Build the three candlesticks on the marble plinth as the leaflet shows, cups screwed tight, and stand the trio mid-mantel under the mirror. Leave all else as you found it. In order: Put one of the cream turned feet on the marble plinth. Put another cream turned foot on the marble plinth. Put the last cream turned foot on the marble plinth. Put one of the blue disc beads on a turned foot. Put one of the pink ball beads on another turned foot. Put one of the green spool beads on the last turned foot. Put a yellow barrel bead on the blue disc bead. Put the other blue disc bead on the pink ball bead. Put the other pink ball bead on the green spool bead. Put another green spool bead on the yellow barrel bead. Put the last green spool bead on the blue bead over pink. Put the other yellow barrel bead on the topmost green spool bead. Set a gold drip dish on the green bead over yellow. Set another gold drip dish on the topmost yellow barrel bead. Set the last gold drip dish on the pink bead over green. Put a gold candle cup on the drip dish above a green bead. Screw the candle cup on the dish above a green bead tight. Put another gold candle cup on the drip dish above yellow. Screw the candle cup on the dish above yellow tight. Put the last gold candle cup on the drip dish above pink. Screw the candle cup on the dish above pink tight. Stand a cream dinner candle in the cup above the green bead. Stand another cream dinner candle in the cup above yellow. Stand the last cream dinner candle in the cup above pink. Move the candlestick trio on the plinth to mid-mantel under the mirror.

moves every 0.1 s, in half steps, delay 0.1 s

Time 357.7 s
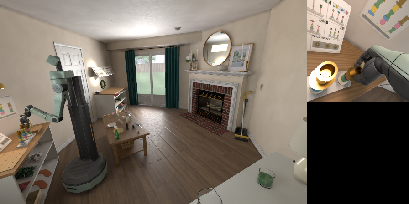C517 R086676620500600502403499524012t512534649i526575650m508553584r486550575e195655614

Rt505500499i497501500
Rt502498499i498504500
Rt501496500i500505500
Rt497497500i503503500
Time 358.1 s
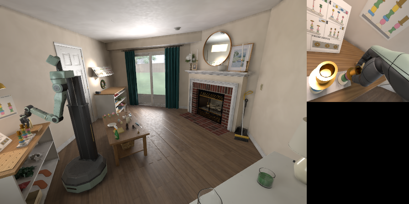C517 R086676620500600502403499524016t519531648i521579650m508553584r486550575e195655614

Rt490500500i509500500
Rt484506500i515495500
Rt484510500i515491500
Rt491510500i509491500
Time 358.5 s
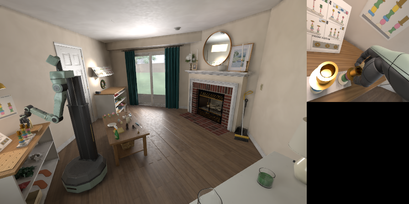C517 R086676619500600502403499524017t508530649i531580650m508553584r486550575e195655614

Rt502511499i500489498
Rt510514499i493486496
Rt513515498i491486495
Rt514509500i493490497
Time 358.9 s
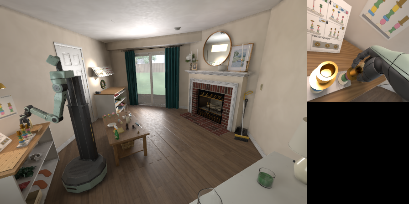C517 R086676620500600502403499524001t501541648i538568649m508553584r486550575e195655614

Rt515509499i494490496
Rt515510498i494490495
Rt515511497i493490495
Rt515512496i492489495
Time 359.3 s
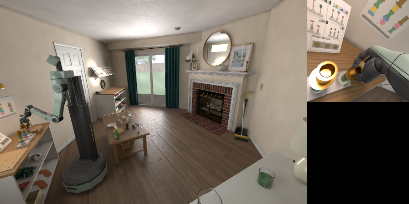C517 R086676620500600502403499524005t506538649i535571649m508553584r486550575e195655614

Rt515514496i492489495
Rt514515495i493487495
Rt513517495i495486495
hold
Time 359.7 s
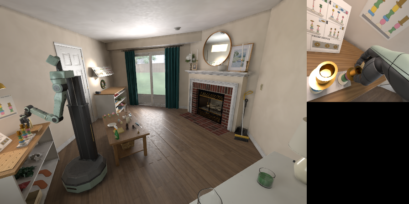C517 R086676620500600502403499524012t514533649i525576650m508553584r486550575e195655614

Rt502499500i498503500
Rt501496499i500505500
Rt499496499i501505500
Rt494499500i507502500
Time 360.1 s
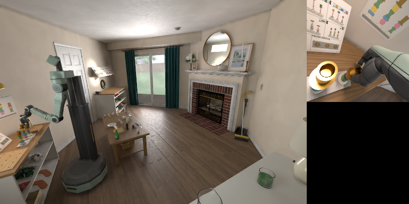C517 R086676620500600502403499524017t519530649i521579650m508553584r486550575e195655614

Rt486503500i513497500
Rt483508500i516492500
Rt487510500i512491500
Rt497511500i503490499
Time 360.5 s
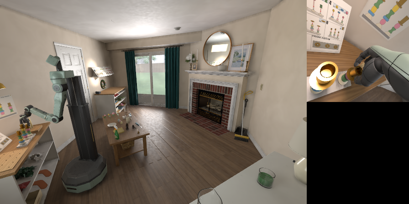C517 R086676619500600502403499524015t505532648i535578650m508553584r486550575e195655614

Rt507513499i495487497
Rt512515498i491485495
Rt514510500i493490497
Rt514509499
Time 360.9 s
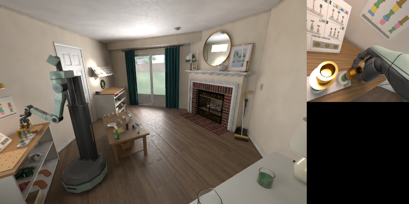C517 R086676620500600502403499524001t502541648i537568649m508553584r486550575e195655614

Rt515510499i494490496
Rt514511497i493490495
Rt515512496i493489494
Rt515513496i493489495
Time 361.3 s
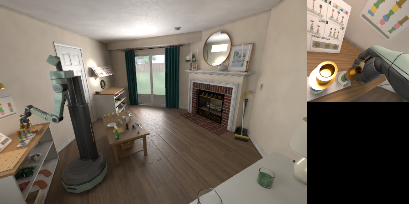C517 R086676620500600502403499524007t506537649i533572650m508553584r486550575e195655614

Rt515514496i493488495
Rt514516495i494487495
Rt512517495i496486495
Rt504500499i497502500
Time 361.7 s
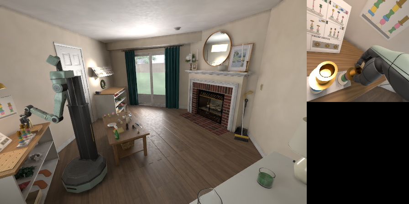C517 R086676620500600502403499524013t515533649i524576650m508553584r486550575e195655614

Rt502497499i499504500
Rt500496500i500505500
Rt496498500i504503500
Rt489501500i511499500
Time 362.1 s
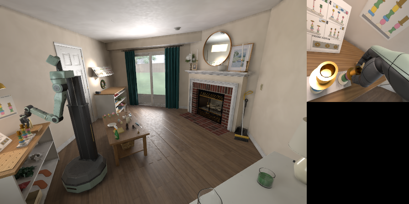C517 R086676619500600502403499524018t519530648i521581649m508553584r486550575e195655614

Rt484507500i516494500
Rt484510500i514491500
Rt493510500i507491500
Rt504512499i498489498
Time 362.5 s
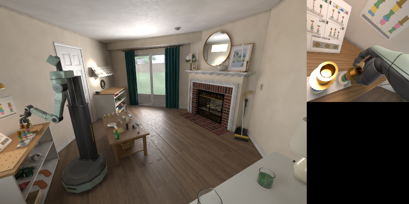C517 R086676619500600502403499524011t502534649i538576650m508553584r486550575e195655614

Rt511514499i492485496
R500500500t513515498i492486495
Rt514509499i494490496
Rt515509499i494491496
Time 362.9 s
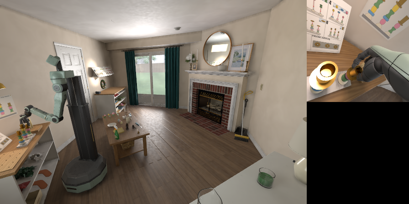C517 R086676620500600502403499524001t502541648i537568649m508553584r486550575e195655614

Rt515509498i492490495
Rt515511497i492490495
Rt515512496i492489495
Rt515514496i493488495
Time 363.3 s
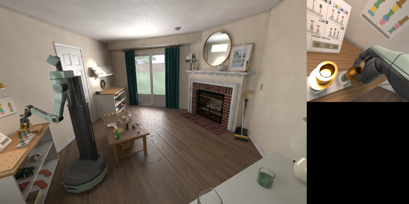C517 R086676620500600502403499524008t507536649i532573650m508553584r486550575e195655615

Rt514515495i494487495
Rt512517495i496486495
Rt510518495
Rt502498500i498503500
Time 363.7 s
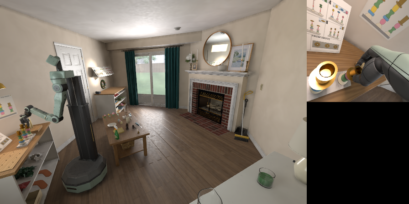C517 R086676620500600502403499524013t517533649i522576650m508553584r486550575e195655614

Rt501496500i500506500
Rt499496500i502505500
Rt492499500i508501500
Rt485504500i514496500
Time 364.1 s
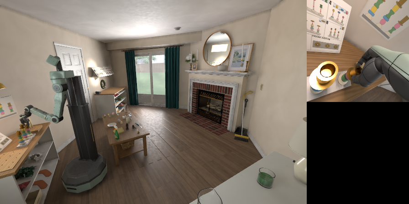C517 R086676619500600502403499524019t519529649i522582649m508553584r486550575e195655614

Rt483509500i516491500
Rt489510500i510491500
Rt499511499i501490498
Rt509514499i494487497
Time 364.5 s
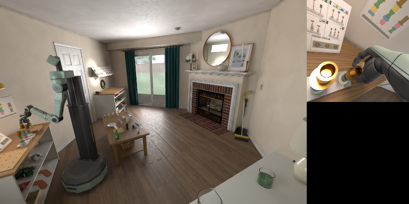C517 R086676619500600502403499524009t500536649i539574650m508553584r486550575e195655614

Rt513515498i492485495
Rt514509500i493490497
Rt514509499
Rt514509498i493490496
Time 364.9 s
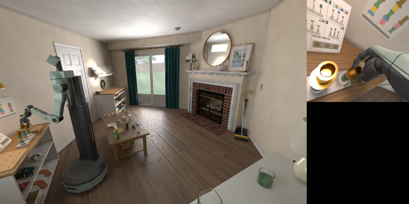C517 R086676620500600502403499524002t503540649i536569649m508553584r486550575e195655614

Rt514511497i493490495
Rt515512496i493489494
Rt515514496i493489495
Rt515515495i494488495
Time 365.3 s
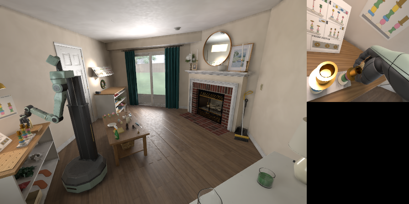C517 R086676620500600502403499524009t508535649i531573649m508553584r486550575e195655615

Rt513516495i495486495
Rt511517495
Rt503499500i497502500
Rt502497499i499505500
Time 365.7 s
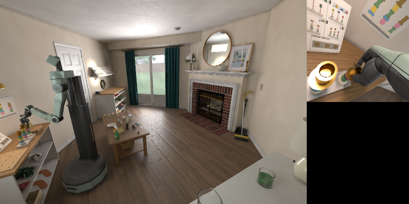C517 R086677620500600502403499524014t518532649i522576649m508553584r486550575e195655615

Rt500496499i500505500
Rt495498500i505502500
Rt487502500i512498500
Rt483508500i516493500
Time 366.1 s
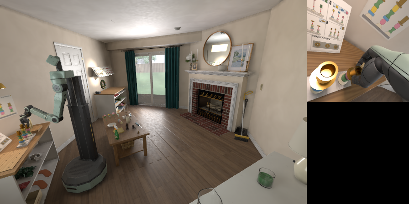C517 R086676619500600502403499524020t517528648i523582649m508553584r486550575e195655614

Rt486510500i514491500
Rt495510500i505491499
Rt505512500i496488498
Rt512515499i491485496
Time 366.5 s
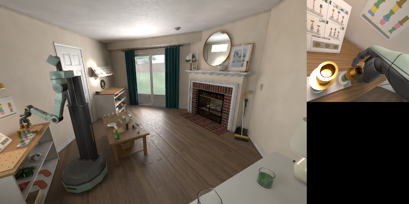C517 R086676619500600502403499524006t499538648i540572649m508553584r486550575e195655614

Rt515510500i493489497
Rt514509499i494490496
Rt515510498
Rt514511497i493490495
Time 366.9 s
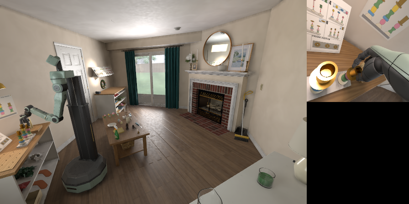C517 R086676620500600502403499524004t504539649i536570650m508553584r486550575e195655614

Rt514512497i492490495
Rt515513496i492489495
Rt515514496i493488495
Rt514516495i494487495
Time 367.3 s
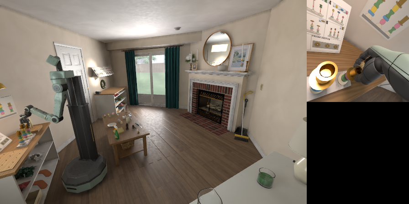C517 R086676620500600502403499524010t510535649i530574650m508553584r486550575e195655615

Rt512517495i496486495
R501500498t504500499i497501499
Rt502498499i499504500
Rt501496500i500505500
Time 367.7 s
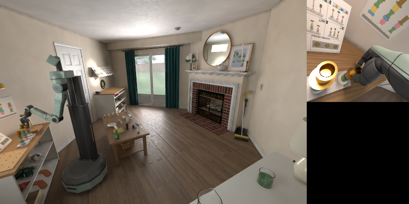C517 R086677620500600502403499524014t518532649i521577650m508553584r486550575e195655614

Rt498497500i503503500
Rt490500500i509500500
Rt484505500i515495500
Rt483509500i515491500
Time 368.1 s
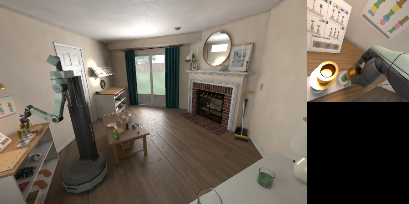C517 R086676619500600502403499524020t515529648i525582650m508553584r486550575e195655614

Rt491510500i509491500
Rt502512499i500489498
Rt510514499i493486496
Rt513515498i492485495
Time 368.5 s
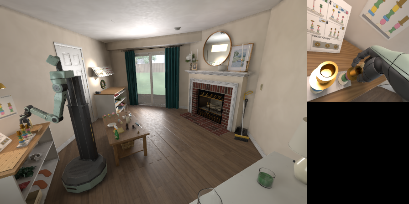C517 R086676619500600502403499524003t500539648i539570649m508553584r486550575e195655614

Rt514509500i493490497
Rt514509499
Rt515509498i493491495
Rt515511497i492490495
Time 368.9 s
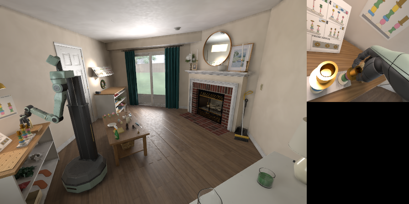C517 R086676620500600502403499524004t504539649i536570650m508553584r486550575e195655614

Rt515512497i492490495
Rt515514496i493489495
Rt514515495i494487495
Rt513516495i495486495
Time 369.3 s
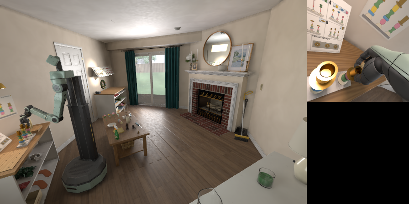C517 R086676620500600502403499524011t511534649i528575650m508553584r486550575e195655614

hold
Rt503499500i498503500
Rt501496499i499505500
Rt499496499i501505500
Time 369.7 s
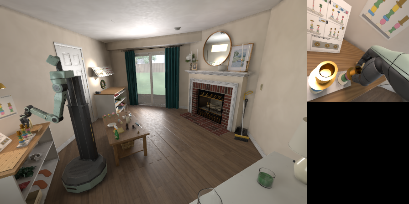C517 R086677620500600502403499524014t519532649i521577650m508553584r486550575e195655615

Rt493499500i506502500
Rt486503500i513497500
Rt483508500i516492500
Rt488510500i512490500
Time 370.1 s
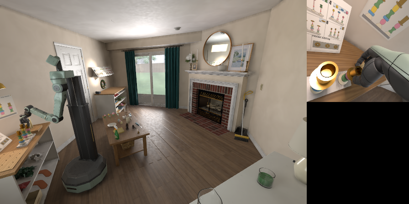C517 R086676619500600502403499524019t511530648i529581650m508553584r486550575e195655614

Rt497511500i503490499
Rt507513499i495488497
Rt512515498i491485495
Rt514510500i493490497
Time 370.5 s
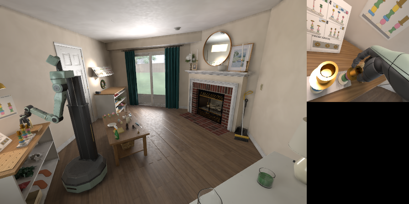C517 R086676619500600502403499524002t501540648i538569649m508553584r486550575e195655614

Rt514509499
Rt515510499i494490496
Rt514511497i493489495
Rt515512496i493489494
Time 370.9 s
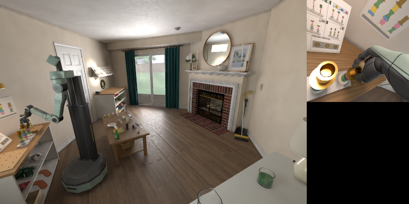C517 R086676620500600502403499524005t505538649i535571650m508553584r486550575e195655614

Rt515513496i493489495
Rt514515496i493488495
Rt513516495i494487495
Rt512517495
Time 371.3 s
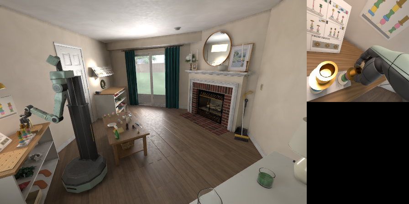C517 R086677620500600502403499524012t513534649i527575650m508553584r486550575e195655614

Rt504499499i497501500
Rt502497499i499504500
Rt501496500i499505500
R500500500t497498500i504503500
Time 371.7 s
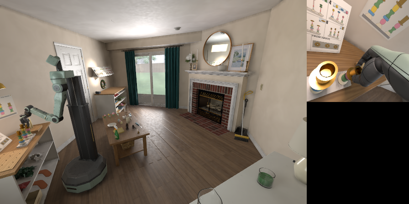C517 R086677620500600502403499524016t518531648i521579650m508553584r486550575e195655614

Rt489501500i511499500
Rt484506500i516494500
Rt484510500i514491500
Rt493510500i507491499
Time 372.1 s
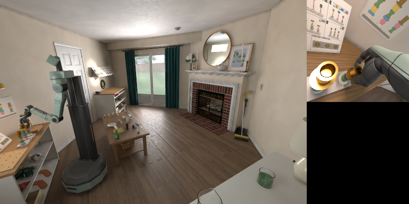C517 R086677620500600502403499524016t508531648i533579650m508553584r486550575e195655614

Rt504512500i498489498
Rt511514499i492486496
Rt513515498i492486496
Rt514509499i494490496
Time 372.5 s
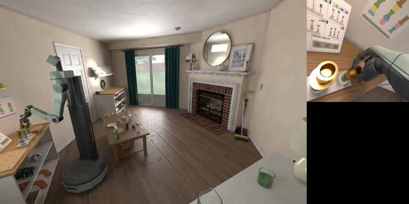C517 R086677620500600502403499524001t502541649i537569649m508553584r486550575e195655614

Rt515509499i494490496
Rt516510498i493490495
Rt515511497i492490495
Rt516512496i492490495
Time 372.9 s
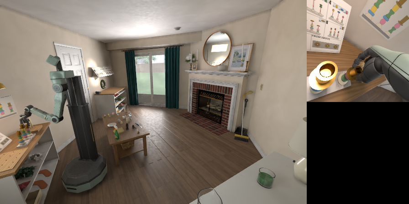C517 R086677620500600502403499524005t505538649i535570649m508553584r486550575e195655615

Rt516513496i493489495
Rt516515496i494487495
Ri495487495
Rt513517495
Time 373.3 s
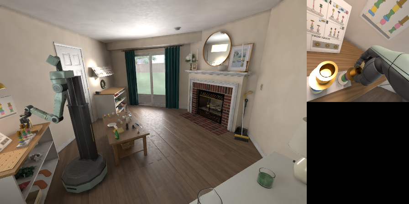C517 R086677620500600502403499523012t512534648i526575649m508553584r486550575e195655615

Rt506498499i497504500
Rt505495499i499506500
Rt502496500i501505500
R500500500500502500500t493500500i508501500
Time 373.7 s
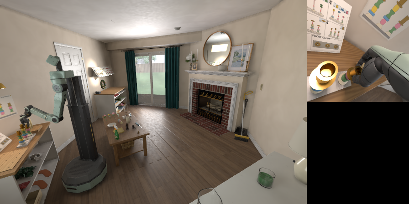C517 R086677620500600502403499523017t518530648i521579649m508553584r486550575e195655615

R500500500t485505500i514496500
Rt483509500i515492500
Rt489510500i510491500
Rt499511500i501490499
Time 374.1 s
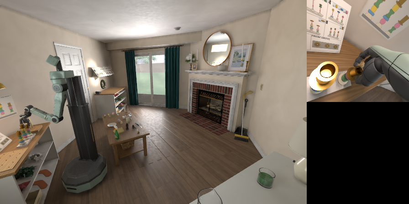C517 R086677620500600502403499524013t504533648i536577649m508553584r486550575e195655614

Rt509513499i494487497
Rt513514498i492485495
Rt514509500i493489497
Rt514509499
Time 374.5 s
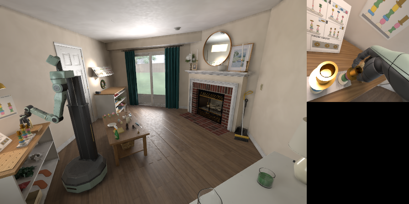C517 R086677620500600502403499524001t502541648i537569649m508553584r486550575e195655614

Rt515509499i493490496
Rt516510498i493490495
Rt517511497i492490494
Rt518511497i492490495
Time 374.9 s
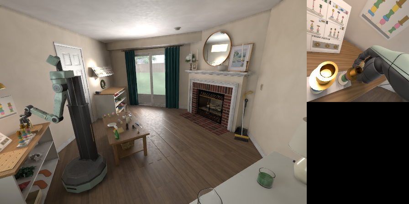C517 R086677619499600501403499524004t503539648i533571650m508553584r486550575e195655614

Rt519512496i493489495
Rt520514496i495488495
Ri497487496
Rt513513497i498488496
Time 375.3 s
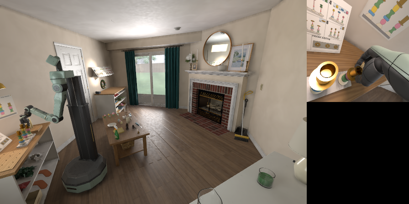C517 R086677619500600501403499523010t507535647i525575649m508553584r486550575e195655614

Rt511504500i498497499
Rt511495501i498505500
Rt510495501i499506500
Ri499504500
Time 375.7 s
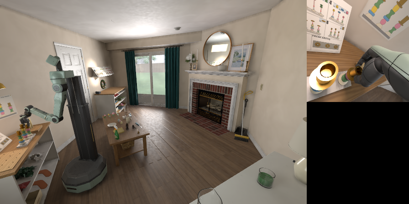C517 R086677620500600502403499524015t514531648i522578650m508553584r486550575e195655615

hold
hold
hold
Rm500500501r500500501
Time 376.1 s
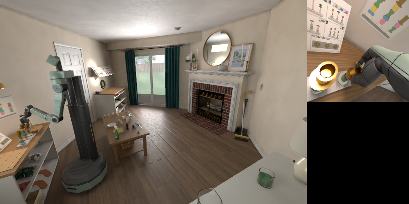C517 R086677620500600502403499524020t519529648i521582650m508553584r486550575e195655614

Ri499501500m500499505r500498504
Rr501498505
Rt500501500i499500500
Rt500504501i500497501r500500501
hold
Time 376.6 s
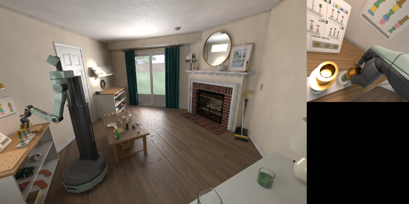C517 R086677620500600502403499524019t519529648i520583650m508552589r487548580e195655614

Rt500504500i500495500
Rt500500499i501493500
Ri501494500
Rt501506499i501496499
Rt501513498i501491497m500500497r500500497
